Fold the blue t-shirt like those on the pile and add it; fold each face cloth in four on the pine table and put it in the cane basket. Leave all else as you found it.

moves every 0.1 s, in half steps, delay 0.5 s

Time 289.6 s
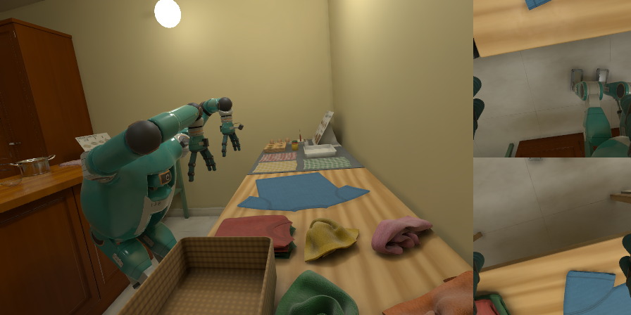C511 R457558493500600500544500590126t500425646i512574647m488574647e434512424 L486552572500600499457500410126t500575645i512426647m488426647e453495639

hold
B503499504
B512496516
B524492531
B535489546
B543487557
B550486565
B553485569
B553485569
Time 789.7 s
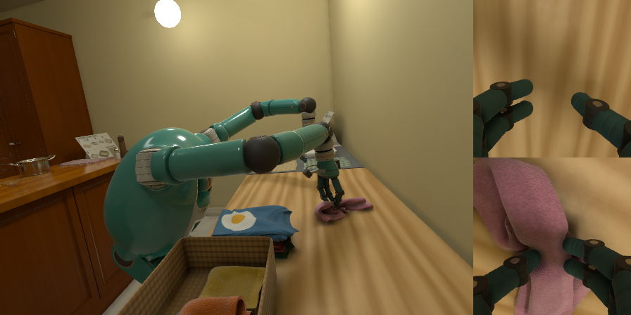C511 R568588457510599499476504597020t500481645i512518646m488518647e511530404 L576565531500600500597500477036t500527645i512474647m488474647e525506586

R457504527501504503500
R457504522501506503500
R456506520i500500501
R459504519501504503500
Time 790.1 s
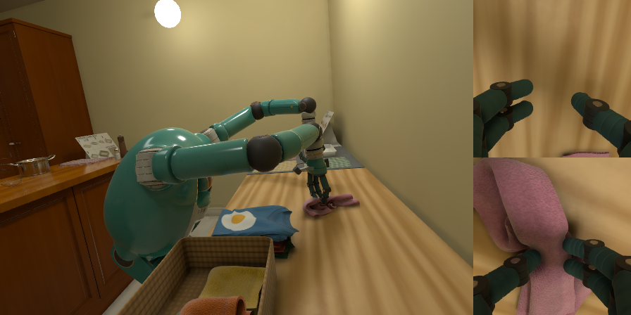C511 R561588467508600499480502598020t500481645i512518646m488518646e512530408 L576565531500600500597500477036t500527645i512474647m488474647e525506586

R462504516501504503500
R471506511501504503500
R485506504t500501500m500499501
R496504500
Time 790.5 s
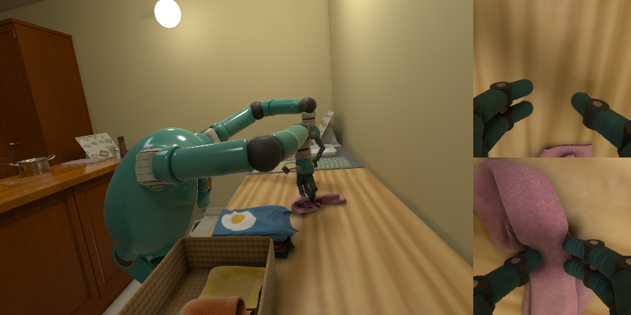C511 R552588472506600499483502599020t500481645i512518647m488519646e512531408 L576565531500600500597500477036t500527645i512474647m488474647e525506586

Ri500500499
Rm500499500
R499504497501502503500i500499499
R496504494501508503500
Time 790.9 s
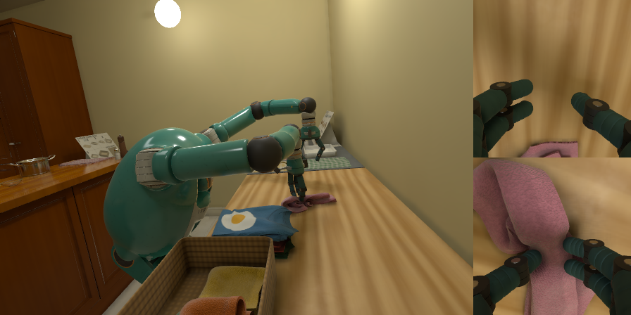C511 R546588475506600499486502599020t500481645i512518647m488519646e512531408 L576565531500600500597500477036t500527645i512474647m488474647e525506587

R494504489500514500500
R493502486500520500500t500500499m500499499
R494502484502522501500t500499500
R494504484502522501500
R494504484500520500500
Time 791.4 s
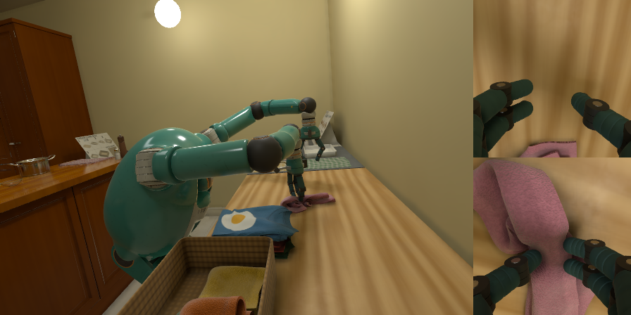C511 R545588475505600500488501599020t500482645i512519646m488518647e512531407 L576565531500600500597500477036t500527645i512474647m488474647e525506587

R495502487500518500500
R498502490500512500500m500498500
Ri500498500
Rt500499501
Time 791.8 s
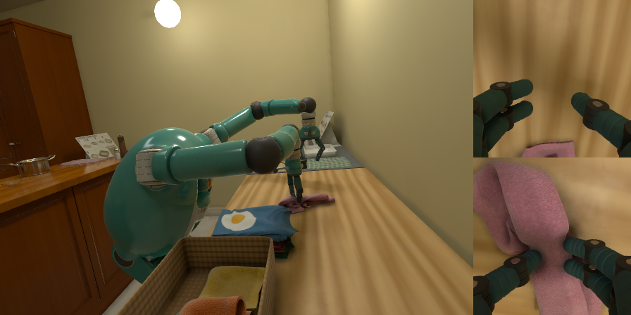C511 R544588472505600500505500600020t500481645i512519646m488518647e511531404 L576565531500600500597500477036t500527645i512474647m488474647e525506587

Rm500498499
hold
R501494498t500493500i500505500m500505499 L500502496t500498500i500501500m500502500
R501478498t500491500i500507500m500507500 L499504487t500493498i500505499m500505499
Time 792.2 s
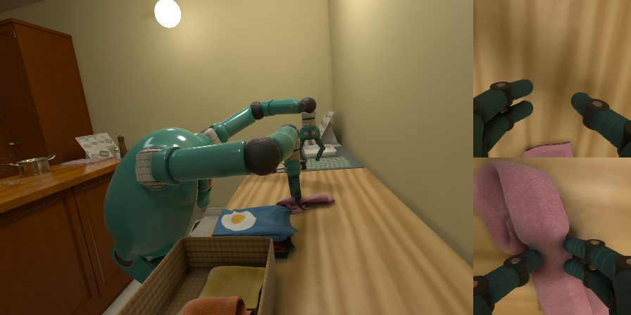C511 R543588471505600499512500599020t500481645i512518647m488518647e511531403 L576565531500600500597500477036t500527645i512474647m488474647e525506587

R502464496i500507500m500507500 L497504477t500498500i500502500m500502500
R501456498i500504500m500503500 L497504472t500492498i500506499m500506499
R501458498501498503500t500501500i500501500m500501500 L498506471t500499500i500501500m500501500
R501464498501492503500 L499506469t500502501i500500501m500499501
R501474494499484502500i500499500 L499506464500498500500i500498501m500498501
R503476488500476500500 L498508462500494500500
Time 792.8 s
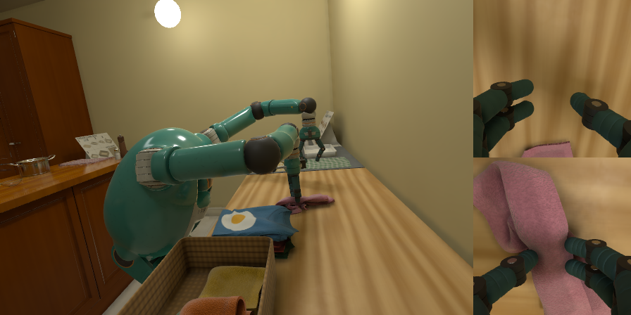C511 R543584470505600499512500599031t500474646i512522647m488522646e510529403 L576565530500600500597500477030t500523645i512476646m488477646e526506585

R502478481499470502500t500501500 L498508460500494500500
R502482472499466502500e488488477 L498508460500494500500
R502484466501466503500 L499508458500492500500
R505484460501464503500 L498510455500492500500
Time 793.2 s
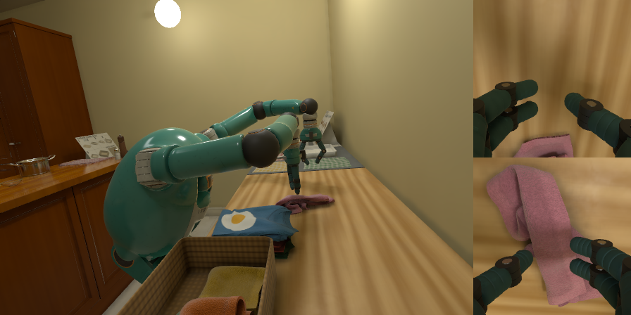C511 R543576470504600499508500600033t500474646i512525647m488524646e510525403 L575566523500600500597500477027t500522645i512478647m488478647e529506580

R506488457499464502500 L498510455500492500500
R507488455499462502500 L500510456500492500500
R506488457499462502500 L500510461500494500500e509496465
R506490463500462500500 L499512462501494498500
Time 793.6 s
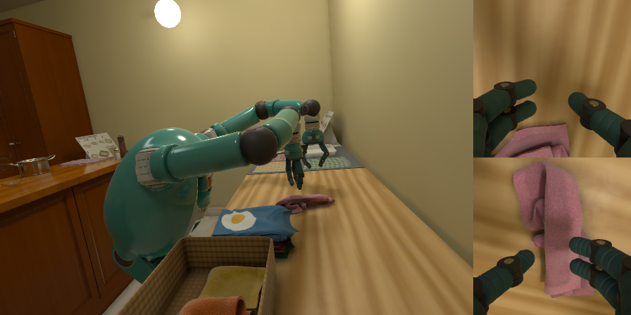C511 R544571465503600500485500599032t500475646i512524647m488524646e508523399 L575568514500600500598500482030t500524646i512477647m488477647e532507574

R506490468503462499500 L498512466499494497500
R506492468503464497500 L497514468499494497500
R507492470502466495500 L498514471499494497500
R509492471503466493500 L498514471499496497500
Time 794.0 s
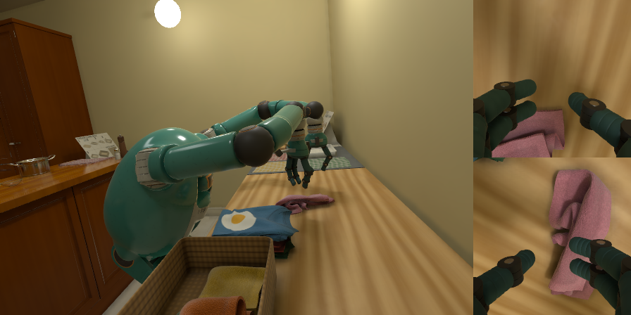C511 R545568454501600500454500589032t500475646i512524647m488524646e505523393 L575571503499600500599501488030t500524646i512477647m488477647e535507566

R508492473505466494500 L499514473499496497500
R507494475504468495500e485496480 L499514478
R508494477502470495500 L498514479501498498500
R509496480502472495500 L497512481501496498500
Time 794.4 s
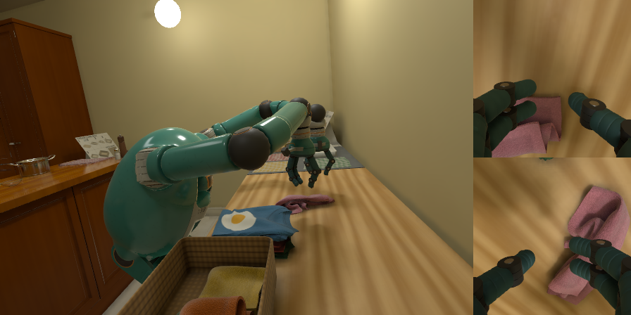C511 R547566447502600503432500573032t500475646i512524647m488524646e502524387 L574573496501600500600499493030t500524646i512477647m488477647e536507560

R506498481504474495500 L498512484499496497500
R507498484504478495500 L499512487499496497500
R507496485502480496500 L499512488
R507498485502482496500 L500510489501498498500
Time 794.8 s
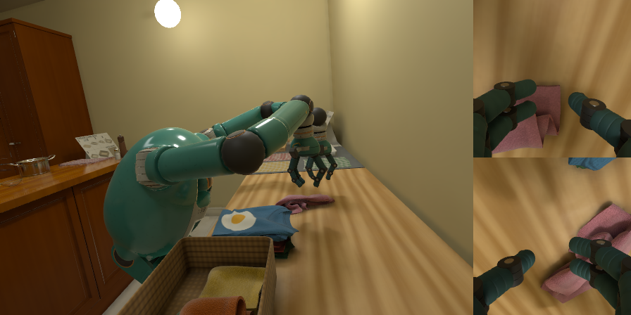C511 R548565442505600507417500556032t500475646i512524647m488524646e498524383 L574576491503600500600497495030t500524646i512477647m488477647e537508556

R505500489501486498500 L499506493
L499502497
hold
hold
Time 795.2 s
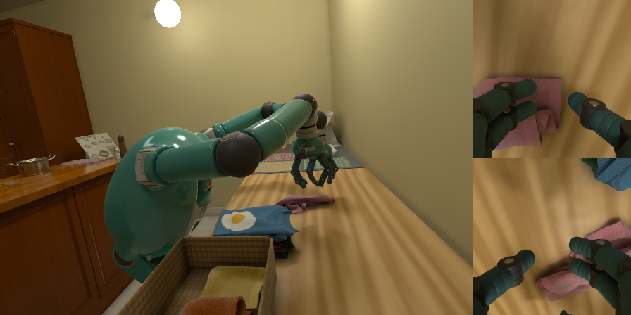C511 R550564438507599510408502540032t500475646i512524647m488524646e496525380 L574579487505600500600495498030t500524646i512477647m488477647e538510553

hold
L499512497500496500500
L500524496498494499500
L501534494497494501500
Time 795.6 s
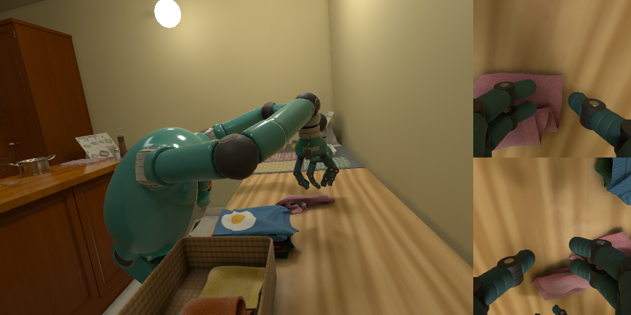C511 R551564437507599511405503532032t500475646i512524647m488524646e496525379 L574580486505600501600495499030t500524646i512477647m488477647e538510552

L501536492499494502500
L500534491
L500526491
L500514496
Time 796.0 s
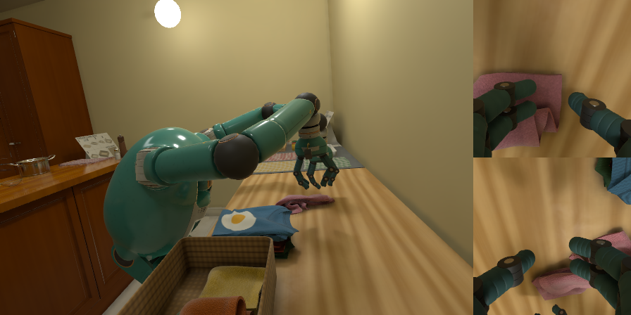C511 R551564437507599511405503532032t500475646i512524647m488524646e496525379 L574582486505600500600495500030t500524646i512477647m488477647e538511552

hold
Lm500499500
hold
hold
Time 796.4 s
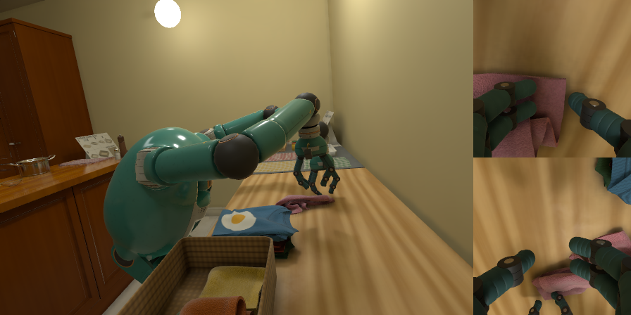C511 R551564437507599511405503532032t500475646i512524647m488524646e496525379 L574589484505600500600495504030t500524646i512477647m488477647e540515550

L500504500
hold
Li500499500m500498500
hold
L500506500
hold
Lm500498501
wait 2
L500504500499500502500i500499501
L502506501499500506500
L502508501500500511500i500498501m500498501
L502508501501500513500
L502506501501500513500
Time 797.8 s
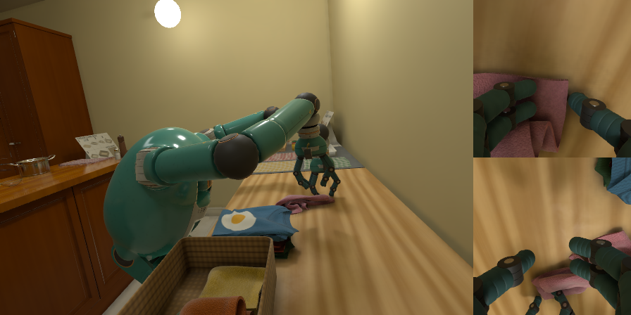C511 R551564437507599511405503532032t500475646i512524647m488524646e496525379 L574590484504600500600496504030t500524646i512477646m488477646e540515549

L502506501501500513500i500498501m500498501
L502508501500500511500
hold
L497506501m500501500
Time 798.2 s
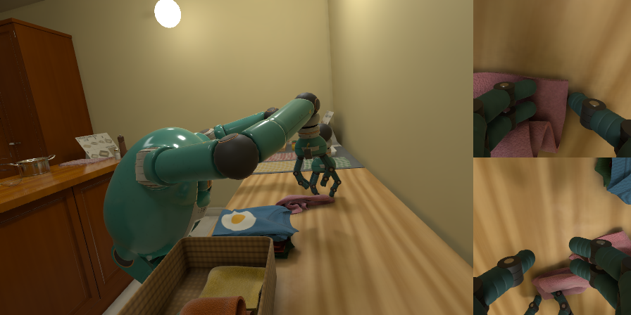C511 R551564437507599511405503532032t500475646i512524647m488524646e496525379 L574590484497600499600503504030t500524646i512477646m488477646e540517548

L497506501i500501500
hold
hold
Lt500496501i500506500m500506500
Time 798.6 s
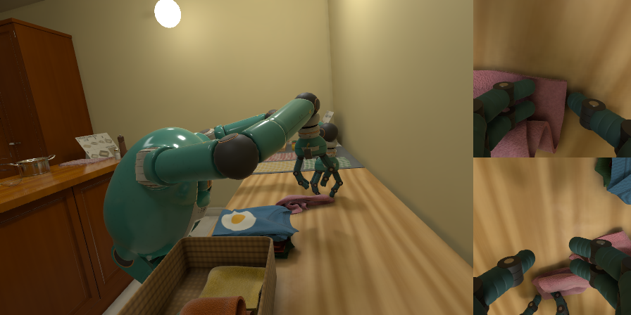C511 R551564437507599511405503532032t500475646i512524647m488524646e496525379 L575590484491600499599509504030t500523645i512476647m488476647e541519547

hold
Lt500496500i500506499m500506499
L497506501t500494500i500506500m500506500
Lt500494500i500506500m500506500
L497504501i500505500m500505500
Lt500495500i500506500m500506500
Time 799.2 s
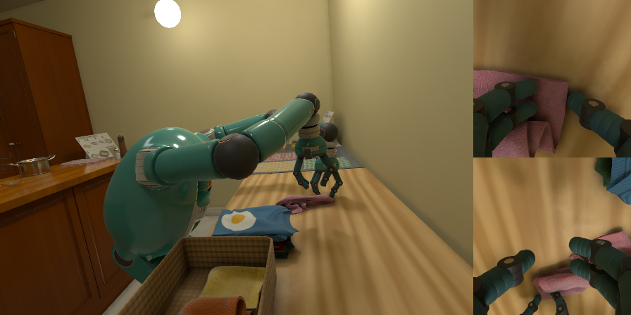C511 R551564437507599511405503532032t500475646i512524647m488524646e496525379 L575590484491600499600509504025t500522646i512480647m488480647e541519547

Lt500495500i500506500m500506500
L500506500t500494500i500506500m500506500
Lt500495500i500506500m500507500
Lt500494499i500506499m500507499
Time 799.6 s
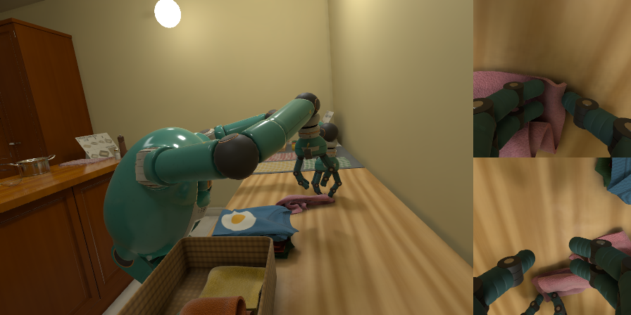C511 R551564437507599511405503532032t500475646i512524647m488524646e496525379 L575590484491600499599509504013t500516646i512486647m488486647e541519547

L499506502t500494499i500507499m500508499
Lt500498499i500507499m500503499
Li500507499
L502506501t500492497i500506497m500508497
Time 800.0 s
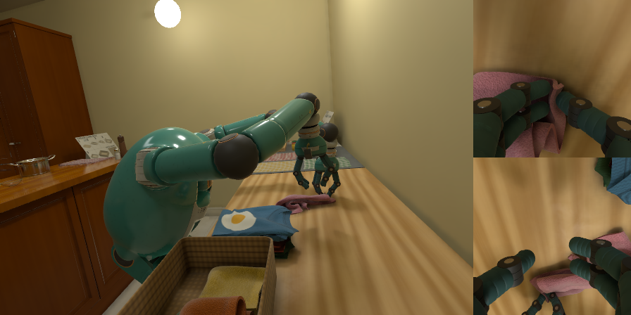C511 R550564437507599511405503532032t500475646i512524647m488524646e496525379 L574590484490600499599510504003t500511646i512491647m488491648e541519546

Lt500485494i500510495m500512495
Lt500480491i500514493m500516493
hold
L499504502t500482491i500513493m500515493
hold
L499506502
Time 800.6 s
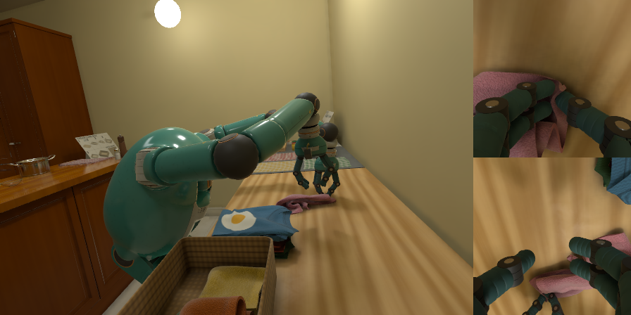C511 R550564437507599511405503532032t500475646i512524647m488524646e496525379 L574590484490600499599510504000t500511646i512495648m488494648e541519546

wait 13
L500490500
L500478500
L499466497
L497458497
L496450494501502498500
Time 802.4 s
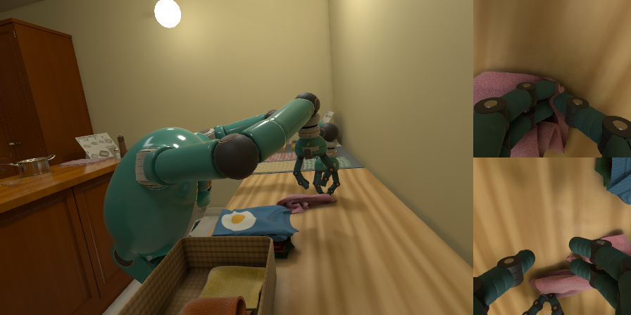C511 R551564437507599511405503532032t500475646i512524647m488524646e496525379 L574590484490600499599510504000t500510646i512495647m488494647e541519547

L494446493501504494500
L491444487499506488500
L490442484498510484500
L489442486499512482500
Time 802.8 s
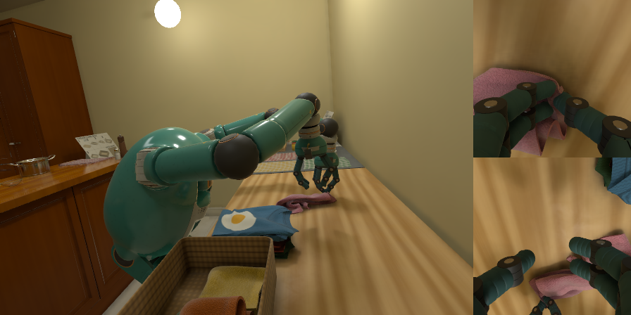C511 R551564437507599511405503532032t500475646i512524647m488524646e496525379 L574583483490600499599510504000t500509646i512496646m488495647e540516546

L490444489499510482500
L489444495499510487500
L490446502500510491500
L492452507499510493500
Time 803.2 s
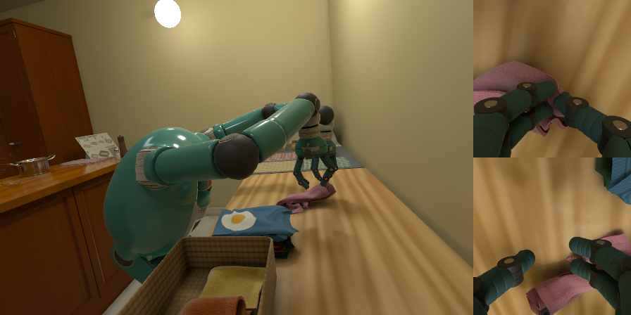C511 R551564437507599511405503532032t500475646i512524647m488524646e496525379 L572571481498600499600502499000t500509646i512496646m488495647e538509547

L492458507499508493500
L491462509500506496500e488476512
L493470510502506496500
L498482505
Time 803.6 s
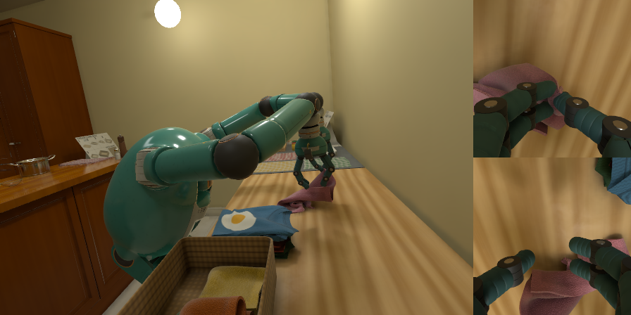C511 R551564437507599511405503532032t500475646i512524647m488524646e496525379 L570558480509600498599491491000t500509646i512496646m488495647e535501549

L499494502
hold
hold
L500500500498500499500
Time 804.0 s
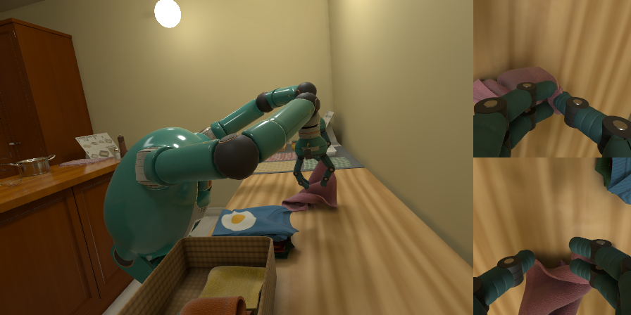C511 R551564437507599511405503532032t500475646i512524647m488524646e496525379 L569550482513599498598486485000t500509646i512496646m488495647e533497552

hold
hold
hold
L504504515499500502500
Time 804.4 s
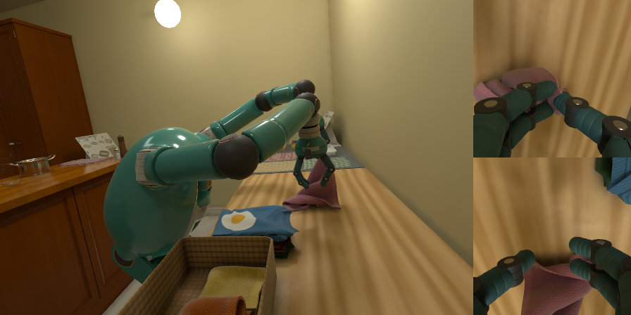C511 R551564437507599511405503532032t500475646i512524647m488524646e496525379 L569549482513599498598487485000t500509646i512496646m488495647e533496552

L508506530498500504500
L511510540497500503500
L513512545497500503500
L513516550496500505500
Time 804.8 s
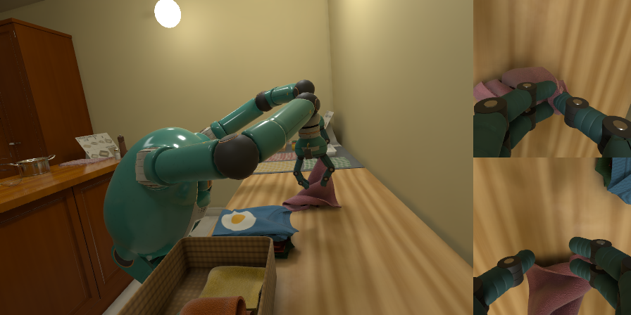C511 R551564437507599511405503532032t500475646i512524647m488524646e496525379 L569549482514599497598486485000t500509646i512496646m488495647e533496553

L514520552495500506500
L513526554495500506500
L513532554493500506500
L514538552491500505500
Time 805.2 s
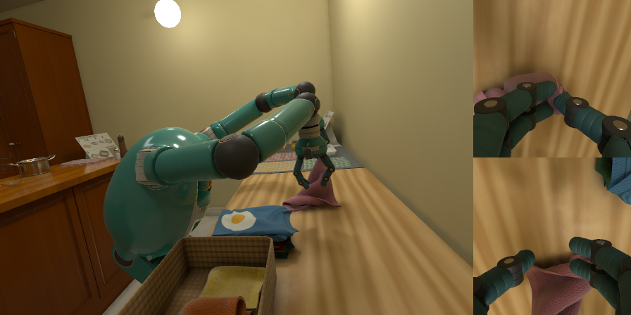C511 R551564437507599511405503532032t500475646i512524647m488524646e496525379 L571551490511599495598488486000t500509646i512496646m488495647e532499561

L515546550491500505500e489522548
L514550548491500505500
L511550544490500507500
L508548541493502506500
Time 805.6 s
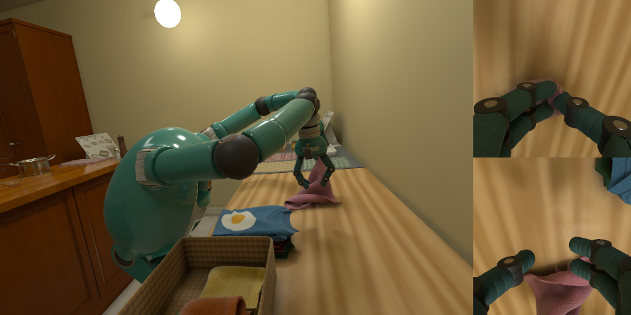C511 R551564437507599511405503532032t500475646i512524647m488524646e496525379 L573557502507599490599492486000t500509646i512496646m488495647e531503572

L510546537496502505500
L508542532496500505500
L507540527496500505500
L507536523498500504500
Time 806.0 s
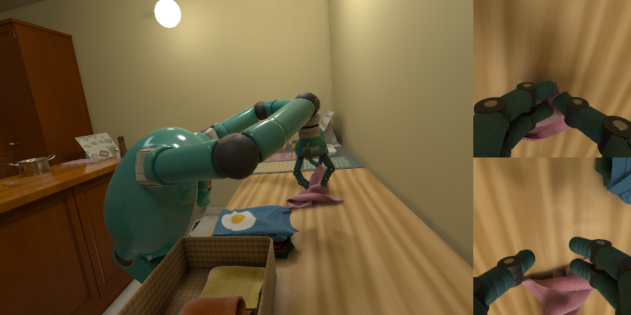C511 R551564437507599511405503532032t500475646i512524647m488524646e496525379 L576568512503599483599495486000t500509646i512496646m488495647e529509581

L505530518498500504500
L502516510
hold
hold
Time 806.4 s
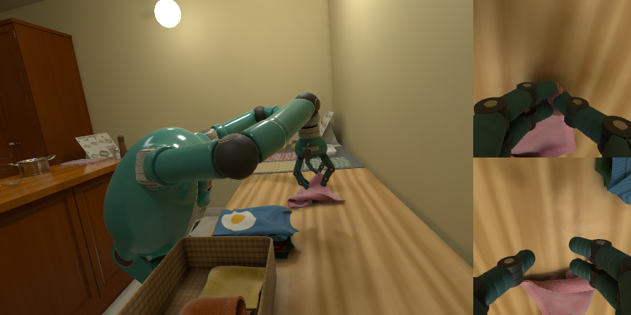C511 R551564437507599511405503532032t500475646i512524647m488524646e496525379 L578578520498598479599499485000t500509646i512496646m488495647e528514586

hold
hold
R512500518500496500500t500502499i500499499
R524502535500492500500t500507498i500495499m500496499
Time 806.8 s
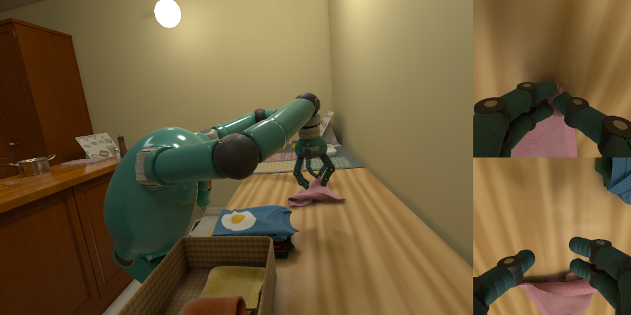C511 R551564437507599511405503532032t500475646i512524647m488524646e496525379 L579581522497598479599500485000t500509646i512496646m488495647e528516587

R534504546497490501500t500502500i500498500m500499500
R539504550496490500500t500507498i500495499m500495499
R541506556496488500500t500498501i500501501m500500501
R543512556496486500500m500500501
R545516560496484500500
R546518558496484500500i500501500
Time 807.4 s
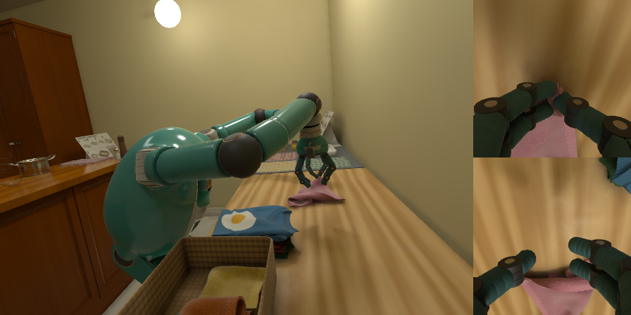C511 R554564442506599511404503529026t500479644i512522646m488523646e501525386 L578581522497598479599500485000t500509646i512496646m488495647e528516587

R546520554496486500500
R543524550496486500500
R539530544497486501500
R539534540500488504500
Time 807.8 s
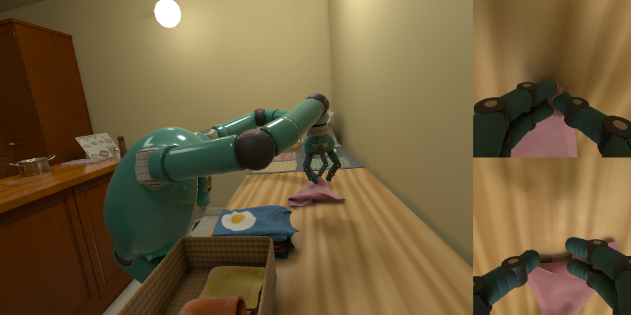C511 R563566454504600508402503519026t500478645i512521647m488522647e510526402 L578581522497598479599500485000t500509646i512496646m488495647e528516587

R536540532500492509500
R530544527500494509500
R522538519500494504500
R517530512501496503500
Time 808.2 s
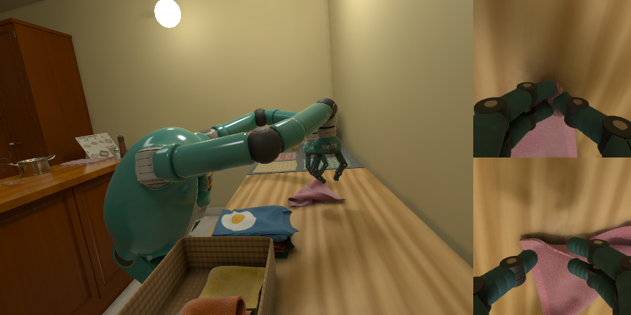C511 R573571466502600506400502507027t500477645i512522647m488522647e515527419 L578581522497598479599500485000t500509646i512496646m488495647e528516587

R512524508501498503500e487500588
R505514504e487500562
Re495500522
hold
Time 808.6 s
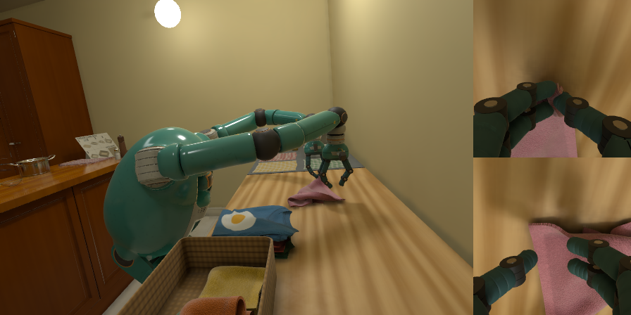C511 R580580473495600506400495500027t500477645i512522647m488522647e516529439 L579581522497598479599500485000t500509646i512496646m488495647e528516587

hold
hold
hold
hold
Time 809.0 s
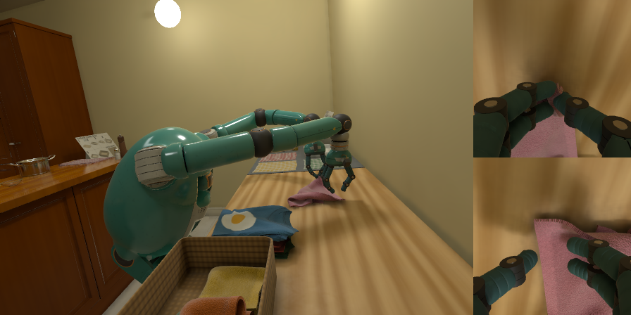C511 R582584474493600506400493498027t500477645i512522647m488522647e513529452 L578581522497598479599500485000t500509646i512496646m488495647e528516587

hold
hold
R500504500
R500506500
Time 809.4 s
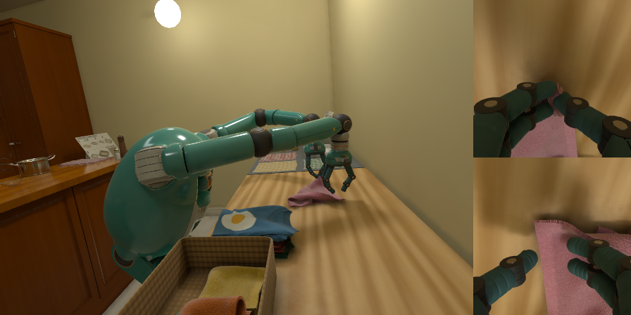C511 R582584474493600506400493499027t500477645i512522647m488522647e513529452 L578581522497598479599500485000t500509646i512496646m488495647e528516587

R500506500
R500506500
R500506500
R500504500
R500504500
R500504500
